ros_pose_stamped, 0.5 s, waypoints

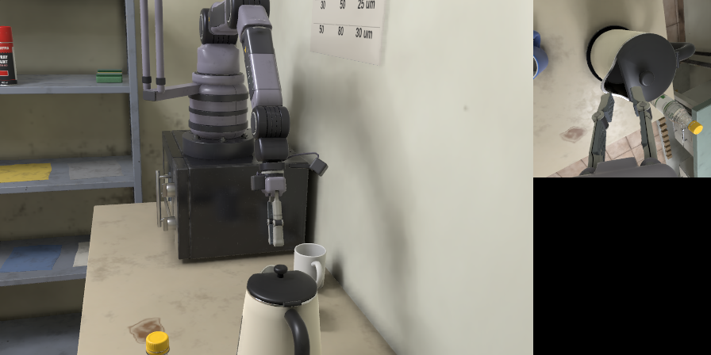R 436 -452 276, 22 -23 -95, 64 -69 32, 23. Camera 833 -1203 646, -47 83 -30, 87 50 3
pose: {position: {x: 0.4358, y: -0.4521, z: 0.2762}, orientation: {x: 0.918, y: 0.360, z: 0.062, w: 0.151}}
gripper: {position: 0.0228}

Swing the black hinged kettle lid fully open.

pose: {position: {x: 0.4432, y: -0.4622, z: 0.2373}, orientation: {x: 0.917, y: 0.363, z: 0.063, w: 0.152}}
